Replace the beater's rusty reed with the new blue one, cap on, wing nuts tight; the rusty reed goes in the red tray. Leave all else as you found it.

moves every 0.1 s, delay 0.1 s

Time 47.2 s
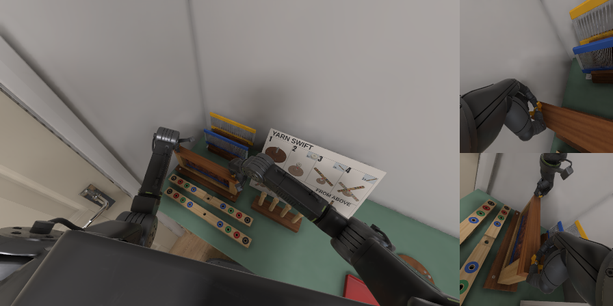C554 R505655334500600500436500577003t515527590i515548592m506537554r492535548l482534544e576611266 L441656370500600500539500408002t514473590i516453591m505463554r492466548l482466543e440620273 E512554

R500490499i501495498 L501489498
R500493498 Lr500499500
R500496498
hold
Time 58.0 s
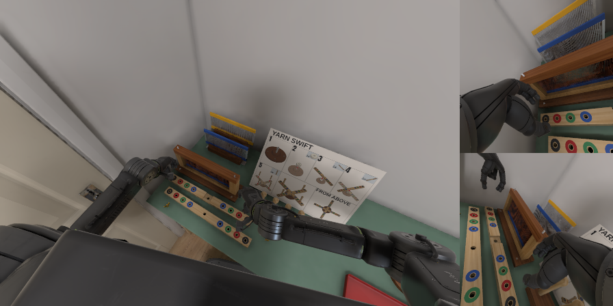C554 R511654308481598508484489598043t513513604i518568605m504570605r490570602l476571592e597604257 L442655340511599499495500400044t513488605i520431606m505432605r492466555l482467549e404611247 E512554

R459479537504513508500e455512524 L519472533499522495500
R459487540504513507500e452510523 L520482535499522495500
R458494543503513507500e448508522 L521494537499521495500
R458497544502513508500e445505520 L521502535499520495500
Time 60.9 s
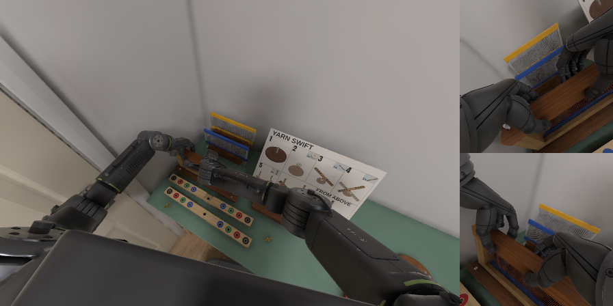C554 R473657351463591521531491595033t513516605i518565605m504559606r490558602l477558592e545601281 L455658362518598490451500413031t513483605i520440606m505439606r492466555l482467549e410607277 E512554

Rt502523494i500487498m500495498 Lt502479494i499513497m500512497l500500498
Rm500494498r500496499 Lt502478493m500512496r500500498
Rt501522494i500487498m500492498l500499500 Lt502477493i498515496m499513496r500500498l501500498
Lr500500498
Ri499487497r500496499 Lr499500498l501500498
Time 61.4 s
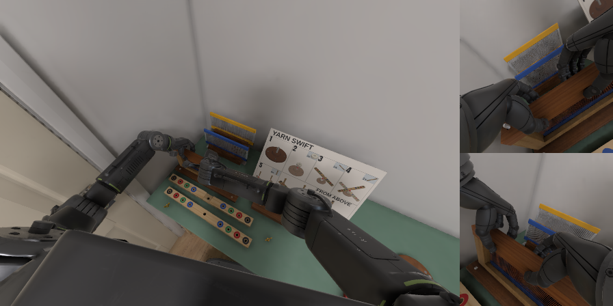C554 R473657351463591521531491595029t513518604i518561606m503559605r489556602l477557592e545601281 L455658362518598490451500413028t513482605i520441606m505440605r492466552l483467547e410607277 E512554

Ri499488497 Lr499500498l500500498
hold
Lr500499498l500500498
hold
hold
R502499498 Lr500499498l500499499
R502499497
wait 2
L501498498
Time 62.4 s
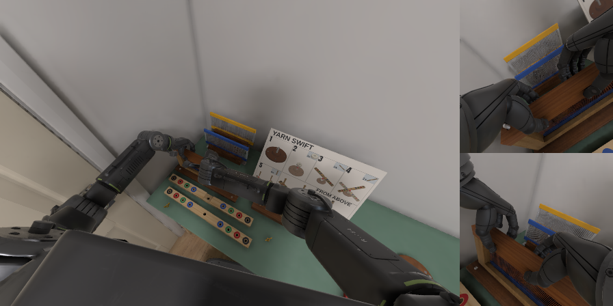C554 R473657351463591521531491595029t513519605i517562605m503559606r489556602l477557592e545601280 L455658362518598490451500413028t513482605i520441606m505441605r492464547l482466543e410607277 E512554

R502497498 L501496498
R502494498 L500493498
R501490498 L500489499
R501486498500501500500t500522493i500488497 L500487499
R501484498 L500485498
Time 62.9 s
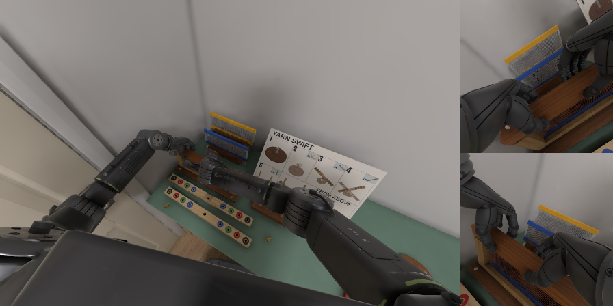C554 R473655351463591521531491595029t513518605i517561605m503559606r489556602l477557592e546601281 L455656362518598490451500413028t513482605i520441606m505441605r492464547l482466543e410606276 E512554

R501484498 L500484498
R501484498 L500484498
R501484498 L500484499
R501484498e505492507 L500485499
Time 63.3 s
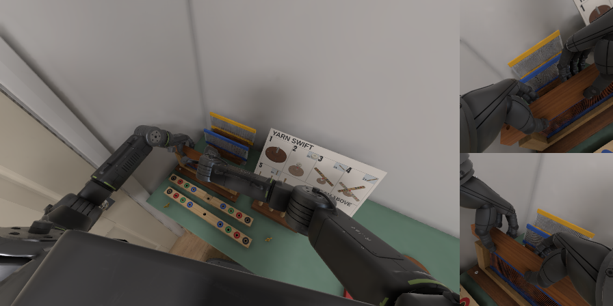C554 R473649351463591521532491594029t513519604i517562605m503559606r489556602l477557592e547600282 L455650362518598490451500413028t513482605i520441606m505441606r492464547l482466543e408605277 E512554

R501485498e505490508 L500485498
R501487498e505489509 L500487498
R502489499t499522493m500492497r501496499e503490507 L501489499t501482495i499510498m500509497l500499500
Re502493505 L501493500t500494499i500503499m500503499l500499500
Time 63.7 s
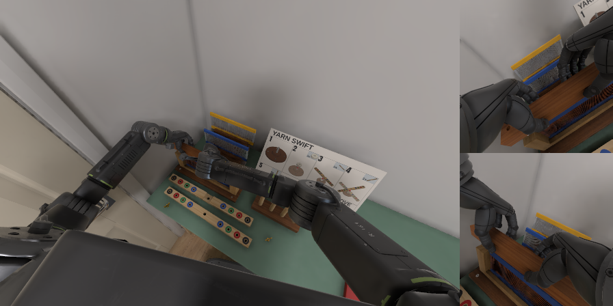C554 R473646351463591521532491594029t513519604i517561605m503559606r489556602l477557592e549598284 L455646362518598490451500413028t513482605i520441606m505441605r492464547l482466543e407604277 E512554

Lt500501500i500499500m500499500l500501500
Lt500501500i500499500l500501500
R501498498 Lt500501500i500498500m500498500
Lt500502500i500498500m500498500
Lt500505500i500495500m500495500r500501501l501500501
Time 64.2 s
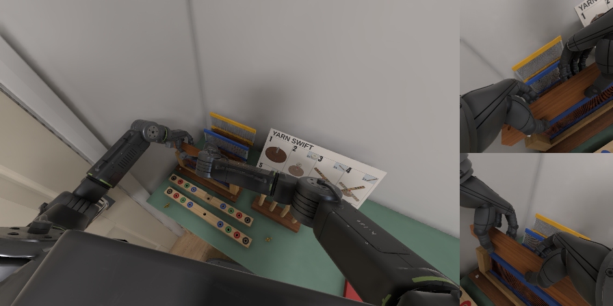C554 R473645351463591521532491594029t512518604i517561605m503559605r490556602l477557592e550596285 L455645362518598490451500413033t513485605i520439606m505439606r492464547l481466543e406603277 E512554

Lt499506500i500493500m500493500r500502503l501501503
Lr500501505l501501505
Lt500502500
Lr500500502l500500503
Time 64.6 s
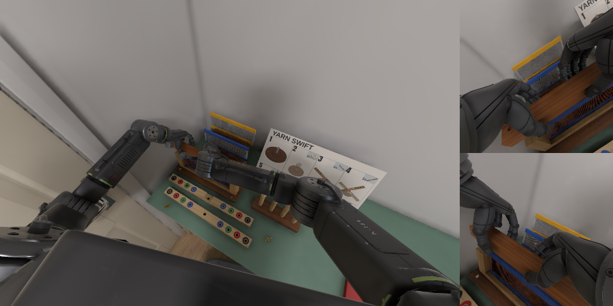C554 R473645351463591521532491594029t512518604i517561605m503559605r490556602l477557592e550596285 L455645362518598490451500413045t513490605i520432606m505432606r492466550l482467546e407603278 E512554

Lr500500502
hold
Lr500500502l500500501
Lr500500502l500500501
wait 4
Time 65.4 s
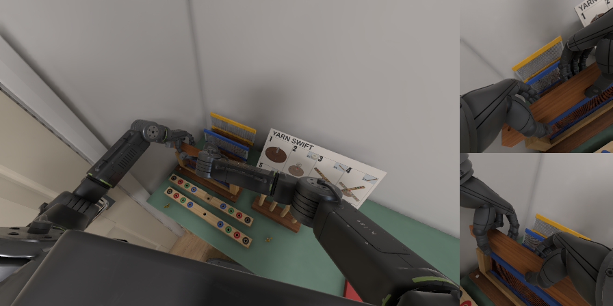C554 R473645351463591521532491594029t512518604i517561605m503559605r490556602l477557592e550596285 L455645362518598490451500413047t513491605i520431606m505431606r492466555l482467550e407603278 E512554

L501498498
hold
hold
L501499498
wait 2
R507498495 L501494498
R515497490t501522493 L501488498
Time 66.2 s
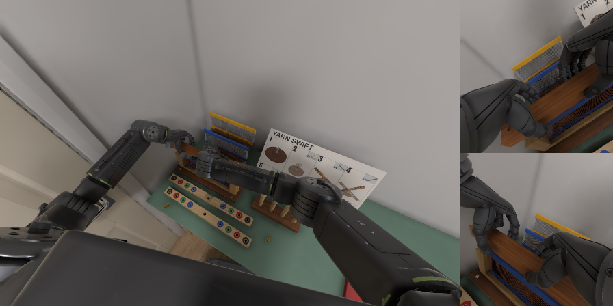C554 R473645351463591521532491594029t512518604i517561605m503559605r490556602l477557592e550597285 L455645362518598490451500413047t513491605i520431606m505431606r492466555l482467550e406603277 E512554

R529495483 L501479499
R540494476 L502474499
R549493471e555504489 L502476499
R553493469e558501486 L502482498t500498500i500503500m500503500
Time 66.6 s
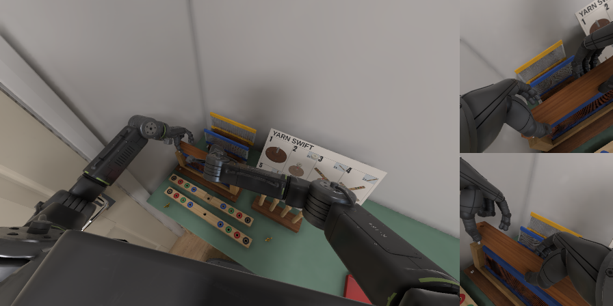C554 R482644346463591521532491594029t512518604i517561605m503559605r490556602l477557592e560598283 L455640362518598490451500413047t513491605i520431606m505431606r492466555l482467550e405602278 E512554

R555493468e558498483 L503491496499500499500t500496500i500505500m500506500
R555493468e556496479 L507496495499500498500i500505500
R555493468e555494476 L515500490498500496500t499496500i500506500m500505500
R554492468499500500500e553491473 L524502486497500495500t499495500i500504500
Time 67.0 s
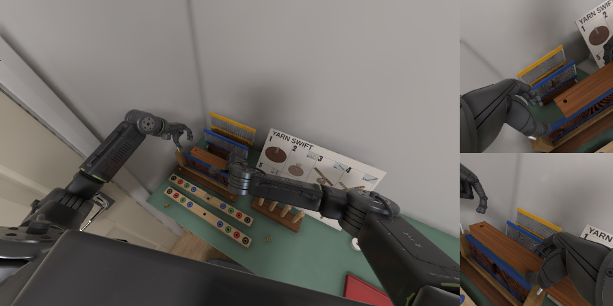C554 R500641336463590522532491594029t512518604i517561605m503559605r490556602l477557592e580599278 L456635361519598489451500413039t513488605i520436606m505436606r492466555l482467550e404601279 E512554

R555492468499501500500e551488470 L531504482496500493500
R555492468e550485467 L534505480496500493500t500496499i500502499m500503499
R555493467e549482464 L533508481496500493500t500498500i500500499m501500500
R554493468499500499500e547479461 L529512483496500493500t500499500i500499500
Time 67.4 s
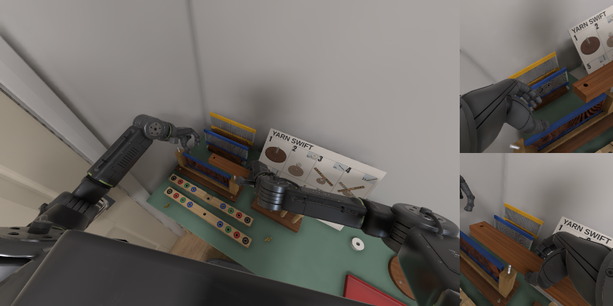C554 R521638324463590521533491594029t512518604i517561605m503559605r490556602l477557592e603594264 L467637355527595485451500413029t512482605i520440605m505440605r492466555l482467550e408605277 E512554

R553493469t502522494e543476459 L520521488m500499500
R549493471e538474460 L512529492498500497500
R539495476499501500500 L505535496
R528496483 L502536497500500499500
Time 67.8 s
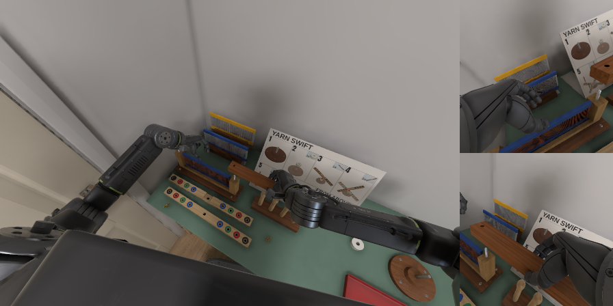C554 R539636314464591521533492594029t513518604i517561605m503559605r490556602l477557592e617585251 L474645352532593481451499413030t512482605i520439605m505439605r492466555l482467550e411609275 E512554

R515497491 L500529498
R507498496 L499521499
L499511499
L499505499
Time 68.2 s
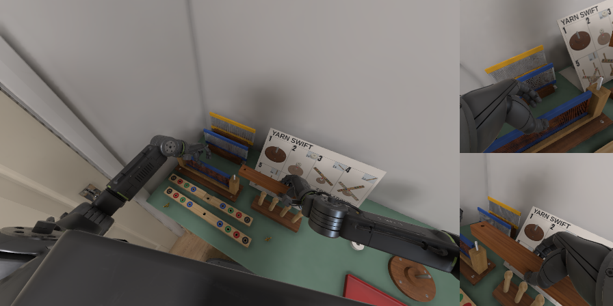C554 R545635311464591521534492594029t513518604i517561605m503559605r490556602l477557592e619583247 L474654351533593481451500413030t512482605i520439605m505439605r492466555l482467550e413611274 E512554

hold
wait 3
R499499499
L499499500
R499500499
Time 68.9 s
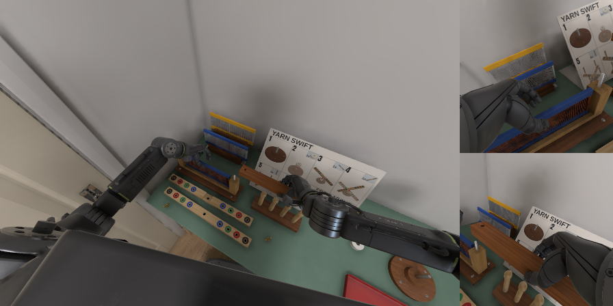C554 R545635311464591521534492594029t513518604i517561605m503559605r490556602l477557592e619583247 L474655351533593481451500413030t512482605i520439605m505439605r492466555l482467550e413611273 E512554

hold
hold
hold
L499505499t500496500i500503500m500503500
L499510499t500495500i500505500m500505500
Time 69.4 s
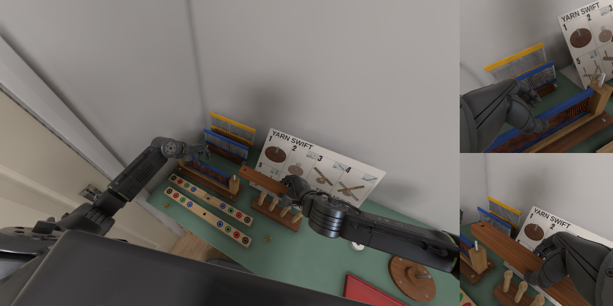C554 R545636311464591521534492594029t513518604i517561605m503559605r490556602l477557592e619583247 L474655352533593481451500413030t512482605i520439605m505439605r492466555l482467550e414611273 E512554

L499514499t500498500i500501500m500501500
L500514499t500494498i500503499m500502499
L500510499t500499500i500502500m500502500
Lt500496499m500503500
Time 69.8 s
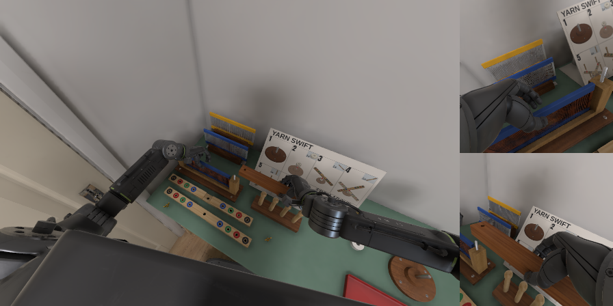C554 R545636311464591521534492594029t513518604i517561605m503559605r490556602l477557592e619583247 L474660352533593481451500413020t513476604i520443605m505443605r492466555l482467550e415612273 E512554

Lt501493498i499504499m500504499r500500498l501500498
Lt500501500i500501500m501500500r500501500l501500500
Lt500499501i500504500m500504500l500500501
Lm500503501r500500501
